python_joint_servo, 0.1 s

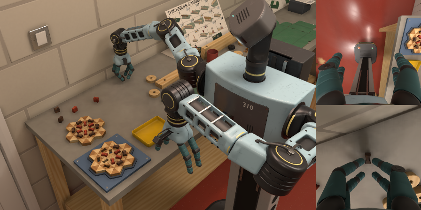R joints 75 126 -110 57 -64 69 -58, -15 -761 38, 0 0 -100, -96 29 0, 15, tips 19 -16 131, 19 16 131, -19 16 131, -19 -16 131. L joints 105 9 -80 99 -73 99 3, 345 -51 245, 0 0 -100, 0 -100 0, 112, tips 19 66 131, 19 -66 131, -19 -66 131, -19 66 131. Torso joints 683. Base. Camera 880 444 1001, -54 -58 -61, -71 70 -3
right.servo_j([1.317, 2.195, -1.916, 0.995, -1.119, 1.206, -1.021])
right.gripper.move(0.015)
right.move_thumb(0.019, -0.016, 0.131)
right.move_index(0.019, 0.016, 0.131)
right.move_middle(-0.019, 0.016, 0.131)
right.move_ring(-0.019, -0.016, 0.131)
left.servo_j([1.832, 0.156, -1.393, 1.736, -1.275, 1.736, 0.058])
left.gripper.move(0.112)
left.move_thumb(0.019, 0.066, 0.131)
left.move_index(0.019, -0.066, 0.131)
left.move_middle(-0.019, -0.066, 0.131)
left.move_ring(-0.019, 0.066, 0.131)
torso.move(0.683)
base.move(0.000, 0.000, 0.000)

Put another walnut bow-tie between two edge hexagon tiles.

right.servo_j([1.343, 2.183, -1.957, 0.986, -1.116, 1.179, -1.024])
right.move_thumb(0.019, -0.015, 0.131)
